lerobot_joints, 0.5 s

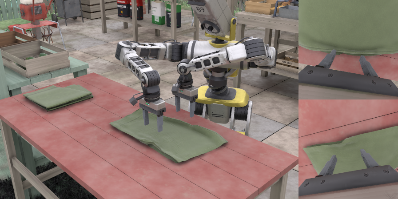R joints 105 37 -108 86 104 -82 75, 501 -189 888, -1 1 -100, -49 -87 0, 74. L joints 114 -5 -108 95 113 -70 63, 334 -95 887, 1 0 -100, -49 -87 -1, 74. Torso joints 320. Base. Camera 1794 268 1609, -86 -31 -40, -33 94 -3
{"right_j1.pos": 105.3, "right_j2.pos": 36.7, "right_j3.pos": -108.4, "right_j4.pos": 86.1, "right_j5.pos": 103.7, "right_j6.pos": -81.9, "right_j7.pos": 75.5, "right_grip.pos": 67, "left_j1.pos": 113.9, "left_j2.pos": -4.9, "left_j3.pos": -107.7, "left_j4.pos": 94.8, "left_j5.pos": 113.1, "left_j6.pos": -70.2, "left_j7.pos": 62.8, "left_grip.pos": 67, "t1.pos": 319.7, "forward.pos": 0.0, "left.pos": 0.0, "turn_left.pos": 0.0}

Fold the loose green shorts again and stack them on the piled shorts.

{"right_j1.pos": 101.5, "right_j2.pos": 36.3, "right_j3.pos": -111.3, "right_j4.pos": 86.1, "right_j5.pos": 101.2, "right_j6.pos": -76.3, "right_j7.pos": 75.8, "right_grip.pos": 67, "left_j1.pos": 109.3, "left_j2.pos": -6.7, "left_j3.pos": -111.8, "left_j4.pos": 93.9, "left_j5.pos": 108.8, "left_j6.pos": -66.3, "left_j7.pos": 63.9, "left_grip.pos": 67, "t1.pos": 319.4, "forward.pos": 0.0, "left.pos": -0.1, "turn_left.pos": 0.0}
